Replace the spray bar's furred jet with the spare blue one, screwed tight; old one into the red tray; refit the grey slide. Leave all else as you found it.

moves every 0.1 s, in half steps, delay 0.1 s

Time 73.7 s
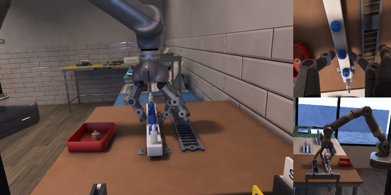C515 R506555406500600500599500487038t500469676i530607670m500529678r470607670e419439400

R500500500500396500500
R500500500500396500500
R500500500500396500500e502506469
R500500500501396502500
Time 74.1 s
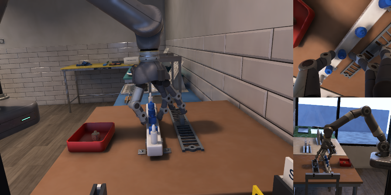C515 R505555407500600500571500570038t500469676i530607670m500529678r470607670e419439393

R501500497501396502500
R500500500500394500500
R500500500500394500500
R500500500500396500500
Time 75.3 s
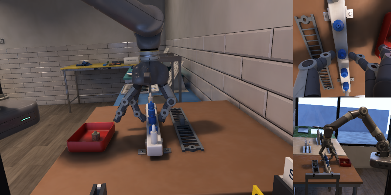C515 R505555406500600500400500508038t500469676i530607670m500529678r470607670e421445376

hold
hold
Rt500505500i500518487m500496500r500518487
hold
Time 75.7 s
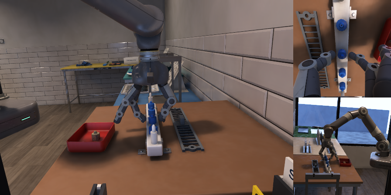C515 R505555406500600500400500507036t500469676i530611668m500529678r470610668e421445376

Rt500505500m500496500
Rt500505500m500496500
Rt500505500m500496500
Rt500505500m500496500
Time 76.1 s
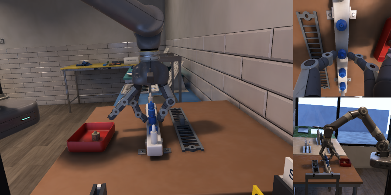C515 R505555406500600500400500507025t500475676i530625657m500523678r470625657e421445376

Rt500499500m500496500
Rt500501500m500499500
Rt500512496i500498502m500483494r500497502
Rt500524490i500495505m500467484r500494505
Rt500531485i500491508m500457476r500493506
Ri500491507r500492506
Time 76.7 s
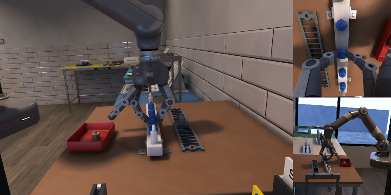C515 R505555406500600500400500507020t500477676i530621660m500520677r470621660e421445376

Rt500530485i500492506m500457476r500492506
Ri500492506r500492506
Rt500530486i500492505r500492505
Ri500492505r500492505
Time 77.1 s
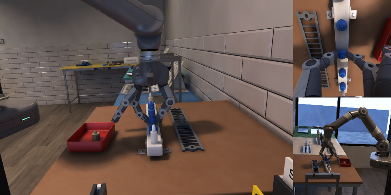C515 R505555406500600500400500507019t500478675i530612668m500520677r470612667e421445376

Ri500495503r500492505
Ri500494503r500492505
Ri500494503r500492504
hold
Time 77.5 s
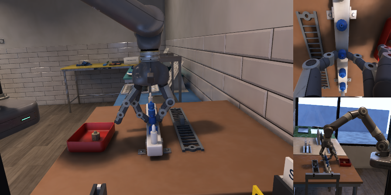C515 R506555406500600500400500507019t500478675i530603672m500520677r470602673e421445376

Ri500495502r500496502
Ri500506496r500509495
hold
hold
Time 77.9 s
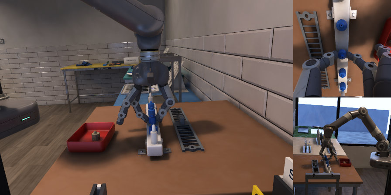C515 R506555406500600500400500507019t500478675i530603672m500520677r470604672e421445376

hold
hold
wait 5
R500498500500544500500
R500498500500588500500
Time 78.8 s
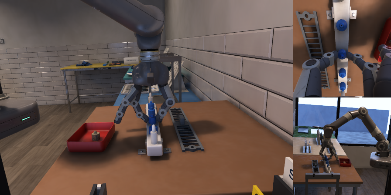C515 R506555406500600500400500507019t500478675i530606670m500520677r470607670e421445376

R500498500499602498500
R498498501499602498500
R498498501500602500500
R500498500500602500500
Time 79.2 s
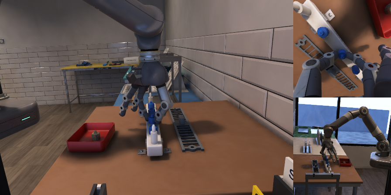C515 R506555406500600500437500578019t500478675i530606670m500520677r470607670e421442383

R500498500500602500500
R498498501499600498500
R498498501499600498500
R498498501500602500500
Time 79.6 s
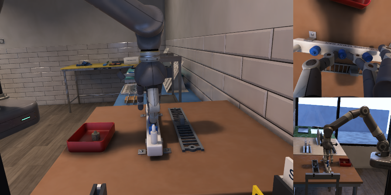C515 R506555406500600500510500599019t500478675i530606670m500520677r470607670e420440388

R500498500500602500500
R500498500498602501500
R500498500498602501500
R500498500500602500500
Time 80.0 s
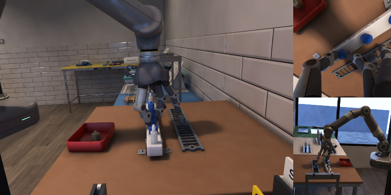C515 R505555406500600500578500563019t500478675i530606670m500520677r470607670e420439394

R500498500500600500500
R500498500500600500500
R500498500500602500500
R500498500500602500500
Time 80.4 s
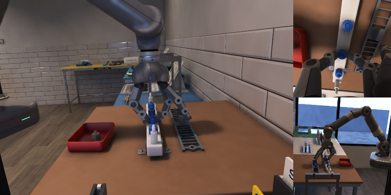C515 R505555406500600500599500490019t500478675i530606670m500520677r470607670e419438399

R500498500498602501500
R500498500498602501500
R500498500500602500500
R500498500500602500500
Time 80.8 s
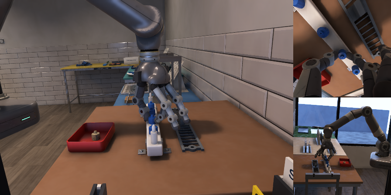C515 R505555406500600500570500429019t500478675i530606670m500520677r470607670e419438403

R500498500500602500500
R500498500500600500500
R500498500500600500500
R499498498500602500500e500502515
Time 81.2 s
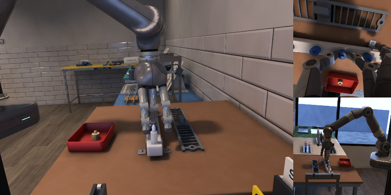C515 R505556406500600500490500401019t500478675i530606670m500520677r470607670e419438410

R499498498500602500500
R499498498500602500500
R499498498500602500500
R499498498499598498500
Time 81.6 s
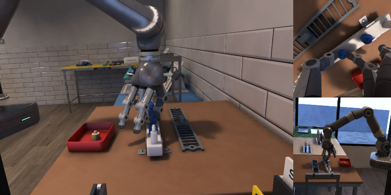C515 R506556406500600500422500437019t500478675i530606670m500520677r470607670e419439414

R499498498499578498500
R499498498500560500500
R499498498500552500500
R499498498500552500500
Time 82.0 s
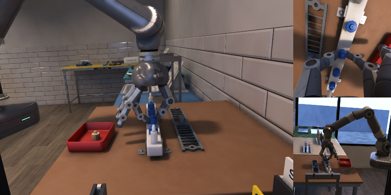C515 R506556406500600500401500489019t500478675i530606670m500520677r470607670e419440418

R498498501500552500500
R498498501500548500500
R499498498500530500500
hold
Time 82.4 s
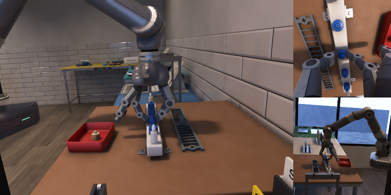C515 R506556407500600500403500524018t500479675i530606670m500520677r470607670e419440421

hold
Rt500523491m500466484
Rt500508497m500488496
Rt500499500m500501500
R499498498t500498500m500502500
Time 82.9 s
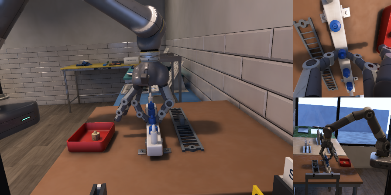C515 R506555407500600500403500525020t500478675i530606670m500521678r470607670e419440421

Rt500497500m500503500
R498498501500502500500t500496500m500503500
Rt500488500i500509495m500511500r500509494
R500500500i500512492m500510500r500513491
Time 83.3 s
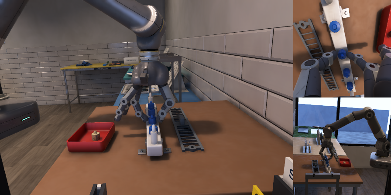C515 R505555406500600500404500527031t500472676i530609669m500526678r470608669e419440421

Rt500492500i500513491m500507500r500513490
Ri500510492r500510493
R500496500t500496500m500504500r500506495
R500482500t500491500i500504497m500509500r500504497
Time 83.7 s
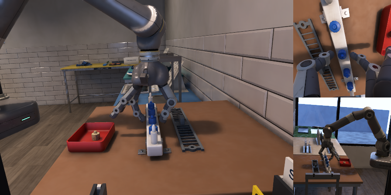C515 R505555406500600500404500527046t500464676i530622659m500533678r470622659e419440421

R501466502t500492500i500502498
R504456505i500501499r500501499
R510456509500492500500i500501499
R515470511500462496500i500504497
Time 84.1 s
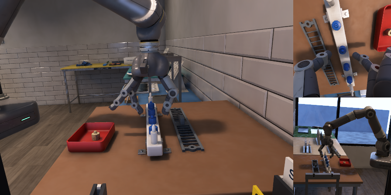C515 R507546407500600500403500524061t500457676i530622659m500541678r470624657e417438420

R518484512501430491500
R515494511497412488500i500502498
R513498510496408486500
R511500511495408487500
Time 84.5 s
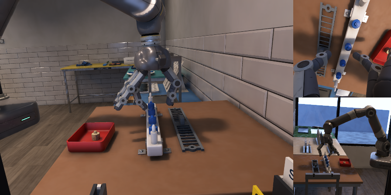C515 R510544410507600501404507472062t500457676i530625656m500542678r470625657e415437418

R510500509492406486500
R510502509490406487500
R510500509489408485500
R510502509488410486500
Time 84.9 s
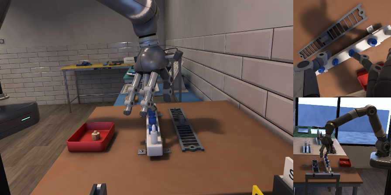C515 R513545412517598503456510411062t500457676i530625656m500542678r470625657e412434412

R510502509485410485500
R511504511480408484500
R512504508479408485500
R512502508478410483500
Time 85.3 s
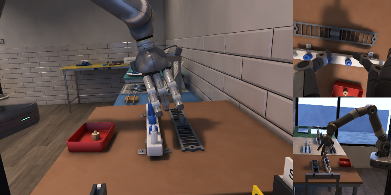C515 R516545414526596504525497403062t500457676i530625656m500542678r470625657e410433408

R510502509478412483500
R510502509473412483500
R510504509471412482500
R512504508469414483500
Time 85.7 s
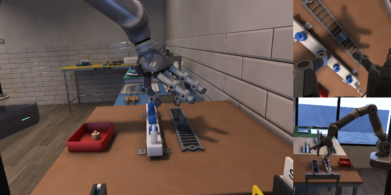C515 R519546416535593506579474444062t500457676i530625656m500542678r470625657e409432404

R510504509469414483500
R510504509466414482500
R510504509464416480500
R510502509462418481500
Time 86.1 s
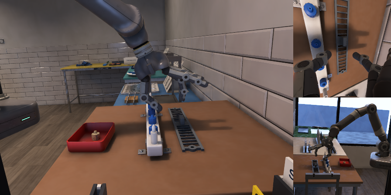C515 R521547418544590508589455512062t500457676i530625656m500542678r470625657e408432400

R512504508459418480500
R512506508457418481500
R510506509457420479500
R510506509454422478500
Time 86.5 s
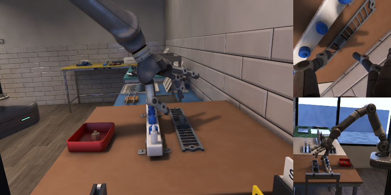C515 R524548420552585509553459574062t500457676i530625656m500542678r470625657e409433396

R512506508452426479500
R513512510458434483500
R514518512466448486500
R511520506479472491500
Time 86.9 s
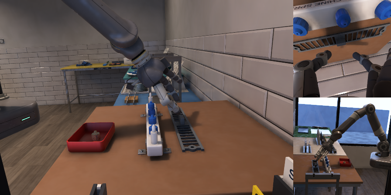C515 R527551422558581510504484599062t500457676i530625656m500542678r470625657e411434395

R504520505494490496500
R500512500
R498504496500502500500
hold
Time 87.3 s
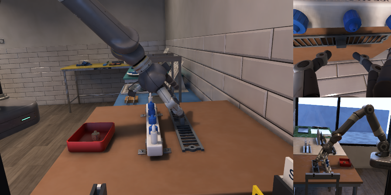C515 R528553423559580510500487599062t500457676i530625656m500542678r470625657e413435397

hold
R506510500t500504500m500496500
R512520502t500505500m500495500
R512528504
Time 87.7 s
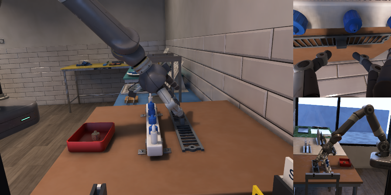C515 R528555423559580510500487599059t500458676i530625656m500540678r470625657e414435397

R512528502t500505500m500495500
R506528500502502499500t500505500m500495500
R503526501t500505500m500495500
R500520500500500500500t500505500m500495500
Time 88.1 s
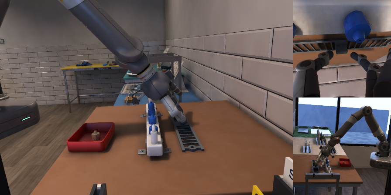C515 R530562424559580510501486599046t500464676i530625656m500534678r470625657e419439401

R500510500t500505500m500495500
R500504500t500505500m500495500
Rt500505500m500496500
Rt500505500m500496500
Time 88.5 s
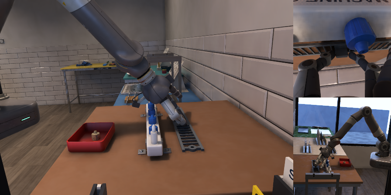C515 R530563424559580510501487599036t500469676i530625656m500528678r470625657e420439402

Rt500505500m500496500
Rt500503499i500499501m500495499
Rt500510497i500494505m500484495r500495505
Rt500516494i500493506m500474490r500493506
Rt500519493i500493506m500472488r500493506
R500496500t500520493i500492506m500471488r500490508
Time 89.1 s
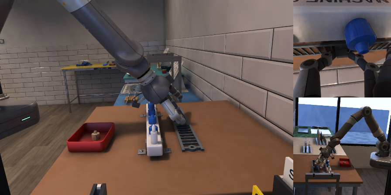C515 R530563424559580510501487599030t500472676i530620661m500526678r470619662e420439402

R500480500i500492506r500493505
R499460498i500492506r500495503
R497438499i500492505
R492424497i500492505r500501499
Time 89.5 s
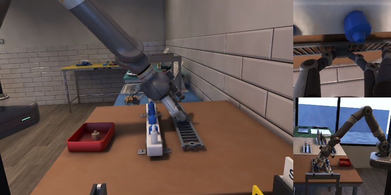C515 R530558423559580510501487599030t500472675i530611668m500525677r470606672e416437398

R478424494i500492505r500503498
R460434488i500492504
R439446484
R424454480
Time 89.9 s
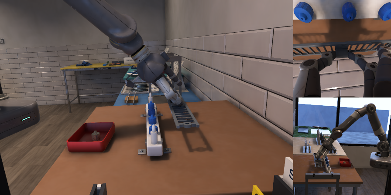C515 R524542422559580510501487599030t500472675i530601674m500525677r470604673e402430393

R424462478i500495502
R431472481e423476519
R446486486
R461498490
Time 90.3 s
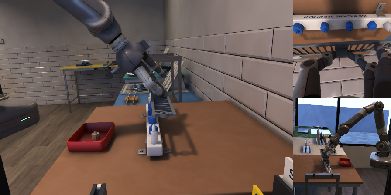C515 R508534417560580510501487599030t500472675i530596676m500525677r470604673e385424396

R479510491
R494516496
R498512501
hold
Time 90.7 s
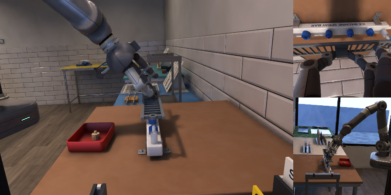C515 R504537416559580510501487599030t500472675i530595676m500525677r470604673e384424396

hold
hold
hold
R500500500
R500504500
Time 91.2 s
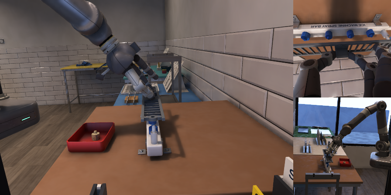C515 R504537416559580510501487599030t500472675i530595676m500525677r470604673e384424396

R502510499498500501500
R502516499
R500518500
R498518501
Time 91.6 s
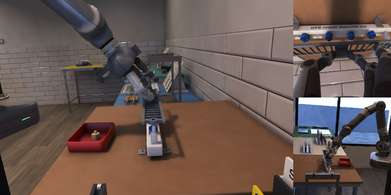C515 R504540416559580510501487599030t500472675i530595676m500525677r470604673e386425396

R500518500
R500520500
R499518498
R499514498
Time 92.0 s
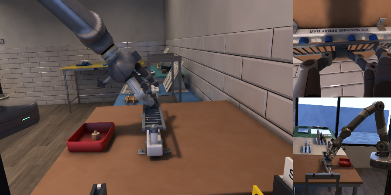C515 R504544416559580510501487599030t500472675i530595676m500525677r470604673e389425395

R498510501
R498506501
hold
hold
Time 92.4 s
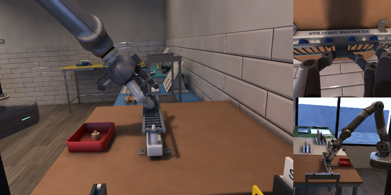C515 R504545416559580510501488599030t500472675i530595676m500525677r470604673e390425396

Rt500514495m500478492r500503498
R499500498t500505499m500492498r500501499
Rt500499500m500501500r500501500
Rt500498500m500502500
Rt500497500m500503500r500502499
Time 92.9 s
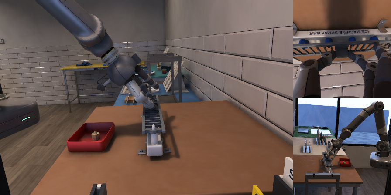C515 R504545416559580510501488599034t500471676i530595676m500528678r470603673e390425396

Rt500496500m500503500
Rt500489500i500514493m500510500r500510493
Rt500489500i500520489m500509500r500514490
Rt500492500i500522486r500512492
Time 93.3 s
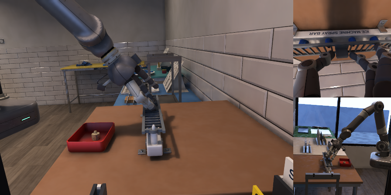C515 R504546416559580510501487599050t500463676i530606671m500536678r470611668e390425396

Rt500497500i500515489r500510492
Ri500511491r500508493
Rr500507494e502502488
Ri500504496
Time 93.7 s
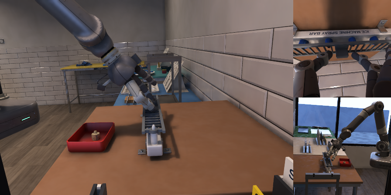C515 R504545416559580510501488599055t500460676i530622659m500538678r470622659e390426395

Ri500502498r500502498e503502486
R501500502
Rr500501499e502504484
Ri500501500
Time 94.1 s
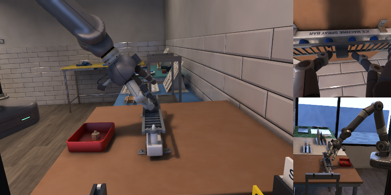C515 R504546416559580510501488599055t500460676i530624657m500538678r470624657e390426392

Re501504482
hold
Re502504480
hold
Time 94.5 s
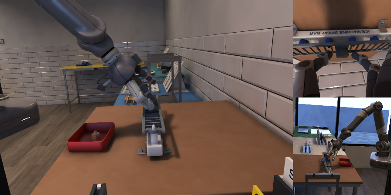C515 R504545416559580510501488599055t500460676i530625657m500538678r470625657e390427390

Re504504474
hold
Re503508471
R499500503e504512464
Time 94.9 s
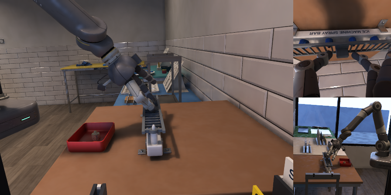C515 R504546416559580510501488599055t500460676i530625657m500538678r470625657e391428383

Re504512464
Re506512463
Re508514458
Re509518453
